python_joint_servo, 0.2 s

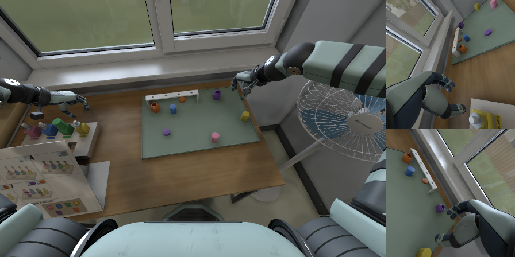R joints 129 38 46 99 36 -4 -51, 577 -182 954, 1 0 -100, 91 41 1, 46, tips 12 10 104, 20 69 106, 5 69 105, -9 33 55. L joints 139 51 -7 76 -9 -42 -77, 521 463 904, -1 0 -100, -78 63 0, 42, tips 13 -12 105, 20 -67 106, 5 -66 106, -9 -34 54. Torso joints 678. Base. Head 0 57. Camera 124 1 1398, 54 0 -84, 0 -100 0
right.servo_j([2.249, 0.659, 0.795, 1.725, 0.625, -0.075, -0.888])
right.gripper.move(0.046)
right.move_thumb(0.012, 0.010, 0.104)
right.move_index(0.020, 0.069, 0.106)
right.move_middle(0.005, 0.069, 0.105)
right.move_ring(-0.009, 0.033, 0.055)
left.servo_j([2.425, 0.883, -0.125, 1.331, -0.166, -0.738, -1.338])
left.gripper.move(0.042)
left.move_thumb(0.013, -0.012, 0.105)
left.move_index(0.020, -0.067, 0.106)
left.move_middle(0.005, -0.066, 0.106)
left.move_ring(-0.009, -0.034, 0.054)
torso.move(0.678)
base.move(0.000, 0.000, 0.000)
head.move(0.000, 1.000)

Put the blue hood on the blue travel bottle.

right.servo_j([2.251, 0.660, 0.795, 1.728, 0.626, -0.074, -0.887])
right.move_thumb(0.013, 0.011, 0.104)
right.move_ring(-0.009, 0.034, 0.055)
left.servo_j([2.365, 0.799, -0.049, 1.400, -0.197, -0.691, -1.342])
left.gripper.move(0.046)
left.move_thumb(0.013, -0.011, 0.105)
left.move_index(0.020, -0.069, 0.105)
left.move_middle(0.005, -0.068, 0.106)
left.move_ring(-0.009, -0.034, 0.055)
